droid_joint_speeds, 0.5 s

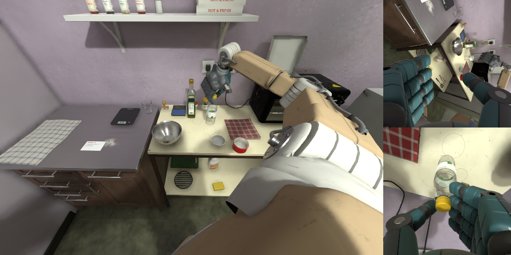R joints 15 78 86 -111 83 113, 514 -658 241, 34 -16 -93, 40 92 -1, 22, tips 0 -34 181, 43 15 184, 14 15 184, -14 15 184, -43 15 184. L joints -14 122 132 3 24 -103, 408 194 348, 35 -76 -56, 5 -58 82, 64, tips 0 47 180, 43 -43 183, 14 -43 183, -14 -43 183, -43 -43 183. Torso joints 683. Camera 76 -61 641, 53 -51 -67, -69 -72 0

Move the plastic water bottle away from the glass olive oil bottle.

[-0.29, 0.14, 0.05, 0.08, -0.23, 0.19, 0.96, 0.000, 0.000, 0.000, 0.000, 0.000, 0.000, 0.000, 0.000, 0.000, 0.000, 0.000, 0.000, 0.000, 0.000, 0.000, -0.01, 0.01, -0.01, 0.02, 0.01, -0.02, 0.59, 0.000, 0.000, 0.000, 0.000, 0.000, 0.000, 0.000, 0.000, 0.000, 0.000, 0.000, 0.000, 0.000, 0.000, 0.000, 0.000]
